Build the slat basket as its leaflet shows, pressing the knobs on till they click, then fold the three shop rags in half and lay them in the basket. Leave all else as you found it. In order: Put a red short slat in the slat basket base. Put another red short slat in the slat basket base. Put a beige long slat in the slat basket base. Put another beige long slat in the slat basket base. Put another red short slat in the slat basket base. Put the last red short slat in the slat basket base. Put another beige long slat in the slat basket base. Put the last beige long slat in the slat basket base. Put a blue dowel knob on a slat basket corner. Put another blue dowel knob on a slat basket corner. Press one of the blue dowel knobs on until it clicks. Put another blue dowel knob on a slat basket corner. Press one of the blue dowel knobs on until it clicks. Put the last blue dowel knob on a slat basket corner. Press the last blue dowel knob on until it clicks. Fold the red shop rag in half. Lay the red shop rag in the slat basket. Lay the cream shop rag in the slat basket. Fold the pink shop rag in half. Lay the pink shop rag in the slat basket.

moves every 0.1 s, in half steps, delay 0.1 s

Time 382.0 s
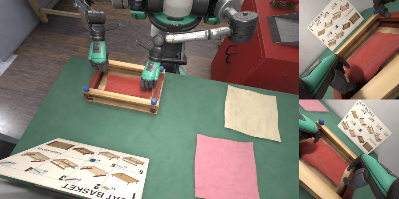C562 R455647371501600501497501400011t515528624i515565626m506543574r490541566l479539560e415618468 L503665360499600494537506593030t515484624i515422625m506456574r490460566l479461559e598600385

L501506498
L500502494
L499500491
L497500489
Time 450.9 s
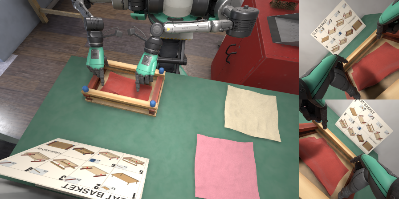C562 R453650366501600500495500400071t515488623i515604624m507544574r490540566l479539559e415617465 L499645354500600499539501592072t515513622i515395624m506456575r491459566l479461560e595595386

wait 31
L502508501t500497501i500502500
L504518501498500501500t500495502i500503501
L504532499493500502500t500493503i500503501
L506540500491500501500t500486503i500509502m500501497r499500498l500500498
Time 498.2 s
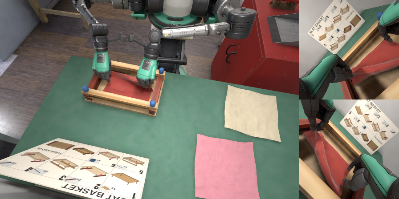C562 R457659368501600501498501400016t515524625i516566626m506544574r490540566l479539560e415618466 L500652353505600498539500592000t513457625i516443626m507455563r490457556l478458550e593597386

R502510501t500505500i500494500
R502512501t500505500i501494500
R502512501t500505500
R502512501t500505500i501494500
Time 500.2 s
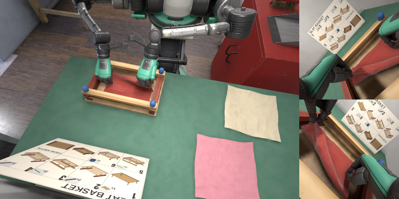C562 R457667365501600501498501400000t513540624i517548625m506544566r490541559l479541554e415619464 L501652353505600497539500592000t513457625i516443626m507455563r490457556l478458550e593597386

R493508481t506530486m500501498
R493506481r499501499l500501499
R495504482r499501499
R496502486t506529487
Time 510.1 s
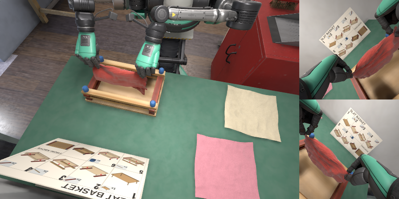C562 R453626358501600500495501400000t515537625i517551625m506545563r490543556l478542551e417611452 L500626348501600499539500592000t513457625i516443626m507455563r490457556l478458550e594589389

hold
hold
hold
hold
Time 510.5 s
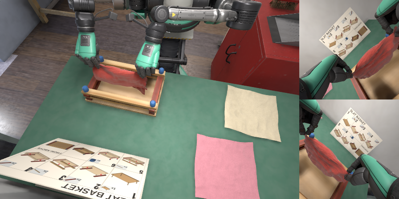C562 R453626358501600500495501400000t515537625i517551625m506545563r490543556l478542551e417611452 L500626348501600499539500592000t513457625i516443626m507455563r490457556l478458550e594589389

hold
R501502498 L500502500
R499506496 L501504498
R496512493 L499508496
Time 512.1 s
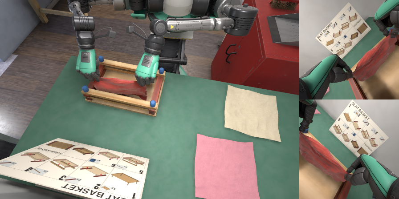C562 R450639350501600501495501400000t515537625i517551625m506545563r490543556l478542551e417613449 L500635343500600500539500592000t513457625i516443626m507455563r490457556l478458550e593594387

R501514509 L505514510
R502506513 L506510514
R504510516 L507514519
R504508516 L507512519
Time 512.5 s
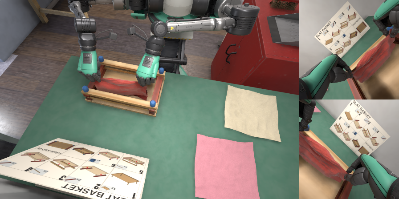C562 R450642352501600500495500400000t515537625i517551625m506545563r490543556l478542551e417613451 L500638346500600499540501592000t513457625i516443626m507455563r490457556l478458550e594593387

R504508516 L505514516
R502506515 L506514514
R502504513 L504516514
R501504509 L505518512
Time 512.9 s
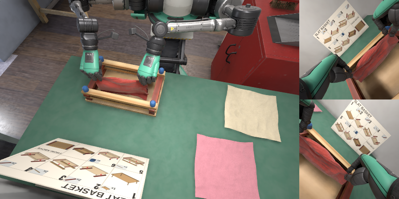C562 R451644355501600500495500400000t515537625i517551625m506545563r490543556l478542551e416614454 L501641349500600499539501592000t513456625i516443626m507455563r490457556l478458550e596594387

R500504506 L503520509
R500502506 L504520507
R500500506 L504518507
R501500504 L503514505
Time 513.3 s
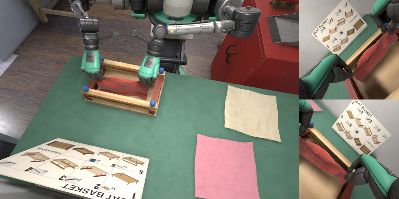C562 R451645356501600500495500400000t515537625i517551625m506545563r490543556l478542551e416615455 L502645351500600499539500592000t513457625i516443626m507455563r490457556l478458550e597595386

R499500504 L503510503
hold
R499498502
hold
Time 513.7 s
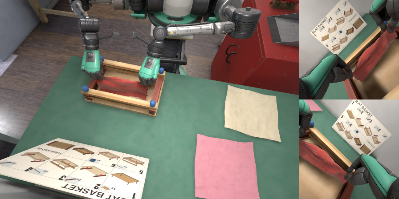C562 R451645357501600500495500400000t515537625i517551625m506545563r490543556l478542551e416615456 L502647351500600499539500592000t513456625i516443626m507455563r490457556l478458550e597596386

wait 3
L501500498
R498498499 L500500494
R499498498 L498500487
R497498495 L495500482
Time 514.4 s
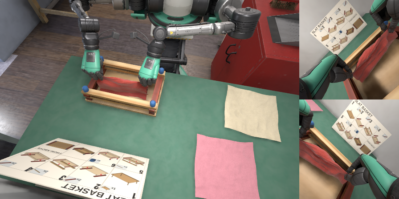C562 R451645356501600500495500400000t515537625i517551625m506545563r490543556l478542551e416615456 L502647351500600499539500592000t513456625i516443626m507455563r490457556l478458550e597597386

R497498495 L496502480
R497500495 L496504480
R499502498 L497506482
R499504502 L497510489
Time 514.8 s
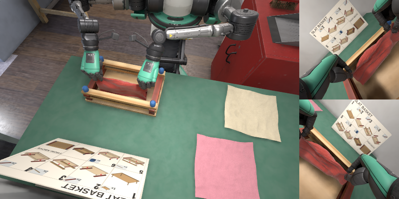C562 R451645355501600500495501400000t515537625i517551625m506545563r490543556l478542551e416615455 L501648347500600500539500592000t513456625i516443626m507455563r490457556l478458550e595598386

R501508504 L499514496
R502510507 L502516501
R501512509 L503514505
R502512513 L503514509
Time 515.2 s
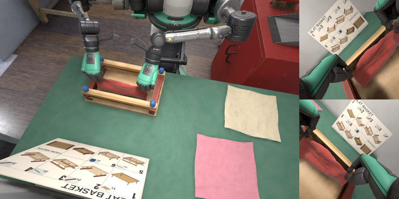C562 R451647356501600501495501400000t515537625i517551625m506545563r490543556l478542551e416615456 L500650345501600499539500592000t513456625i516443626m507455563r490457556l478458550e595599385

R504514516 L505514512e506498500
R503514518 L506514514e508496500
R503516518 L506512514
R503514518 L506510514
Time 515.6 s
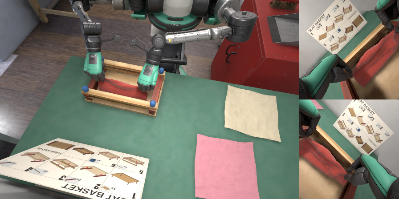C562 R452650359501600500495500400000t515537625i517551625m506545563r490543556l478542551e415616458 L501654348500600499539500592000t513456625i516443626m507455563r490457556l478458550e596600385

R505516518 L505512516
R503514518 L505512516
R503514518 L506514514
R503516518 L506514514
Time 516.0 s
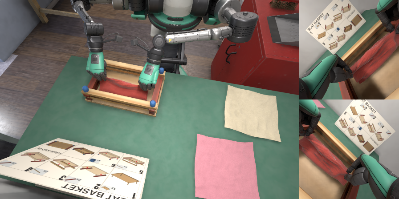C562 R453653362501600500495500400000t515537625i517551625m506545563r490543556l478542551e415617461 L502656351500600499539500592000t513456625i516443626m507455563r490457556l478458550e597600385

R505516518 L506514514
R503514518 L506512514
R503514518 L504512514
R504514516 L504512514
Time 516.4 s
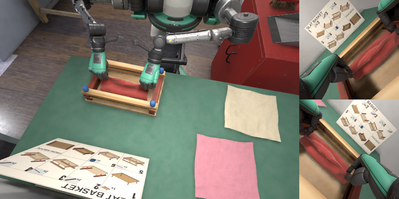C562 R454657365501600500495500400000t515537625i517551625m506545563r490543556l478542551e415618465 L503659354500600499539500592000t513456625i516443626m507455563r490457556l478458550e598601385

R502510513 L503510511
R501506509 L502506507
hold
hold
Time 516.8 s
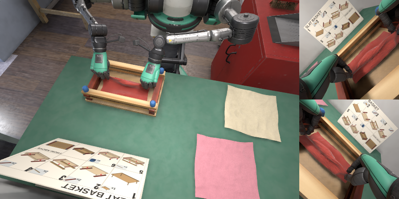C562 R454659368501600500495500400000t515537625i517551625m506545563r490543556l478542551e415618467 L503661356500600499539501592000t513456625i516443626m507455563r490457556l478458550e598601385

L502500501
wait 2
R499500502 L501500502
R499502504 L501502502
R500506508 L503506505
R500508513 L502510507
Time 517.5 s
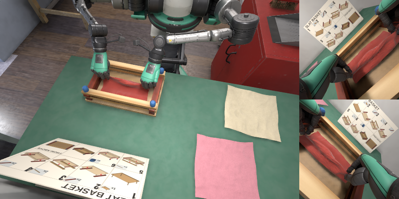C562 R454660368501600500495500400000t515537625i517551625m506545563r490543556l478542551e415618468 L503661356500600499539500592000t513456625i516443626m507455563r490457556l478458550e599601385

R500510515 L504512507
R500510515 L504512507
R500512513 L505510506
R500510513 L505510506e502498501
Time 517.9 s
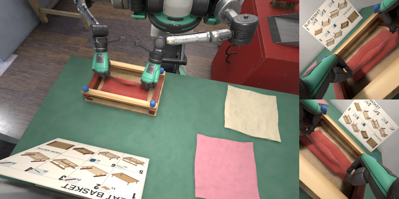C562 R454662370501600500495500400000t515537625i517551625m506545563r490543556l478542551e415619470 L504663358500600499539500592000t513456625i516443626m507455563r490457556l478458550e599602384

R499508510 L505508506e504496501
Le502498501
R499502504 L501502502
hold
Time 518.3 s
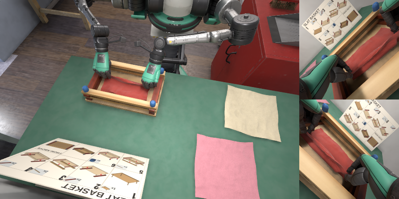C562 R454664372501600500495500400000t515537625i517551625m506545563r490543556l478542551e415619472 L504665359500600499540500592000t513456625i516443626m507455563r490457556l478458550e599602384

hold
L502498499
Rt504531486 Li506531485
Rt503525490i504479490m500499502r500499502l500499501 Lt504477490i504525489m500500502r500501502l500501501
Rt501511496i501494497m500499506r500499504l500499503 Lt503494497i502511496m500501504r500501504l501501503
Rt500501499i499505500m500499510r500496507l501497506 Lt501506499i499501499m500502509r500503507l501502507
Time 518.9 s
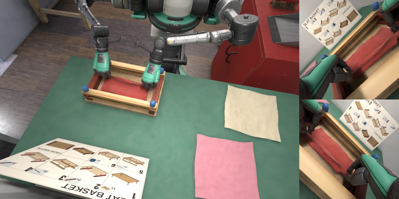C562 R454664372501600500495501400000t514537625i517551626m506544564r490543557l478541552e415619472 L504665359501600499539500592000t514457625i518443626m507455564r490458557l478459551e599602384

Rt501499499i499506500m500500509r500498507l501498507 Lt501506499i498499499m500500506r500502508l500501505
R500498500i499505500r500499505 Lt501505499m500500506l500501503
Rm500500502r500501503 Lm500500502r500500502l500500502
Ri500501500r500500502 Lt500501500m500500502r500500501
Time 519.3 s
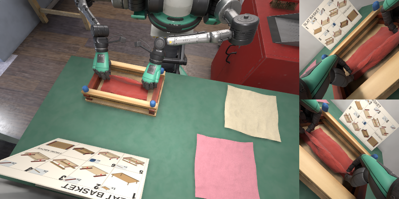C562 R454664372501600501495501400000t515537624i516557626m506544574r490540565l479539559e415619472 L504665359501600499539500592000t515463624i516443625m507456572r490460565l478461557e599602384

Rt500498500i500502500 Lt500502500i499497500m500500502l500500502
R500498500 Li500498500
Rt500497500i500503500 L498498499t500503500i499497500
R501498498t500496500i499503500 Lt500504500i499497500
R501498498
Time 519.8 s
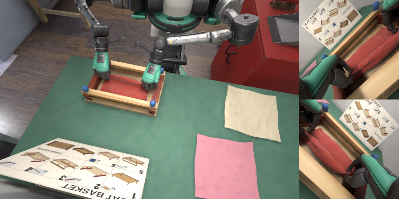C562 R454664372501600501495501400002t515535624i516559625m506544574r490540566l479539559e415619472 L504665359501600499539500592002t515466624i516441625m507456575r490460566l478461559e599602384

L500498500i500498500
Rt500497500i500503500 Lt501502500i500497500
R500498500 Lt501502500i500497500
Lt500502500
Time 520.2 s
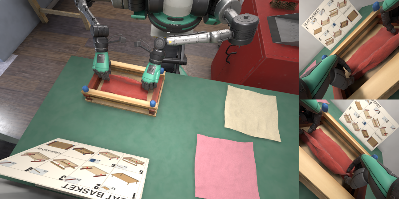C562 R454663372501600501495501400007t515531624i515562625m506544574r490540566l479539559e415619472 L504665358501600499539500592007t515469624i516438625m507456575r490460566l478461559e599602384

hold
Rt500498500i499503500 Lt500502500i500497500
R501500498 L501498498t500502500
R499498498
Ri500501500
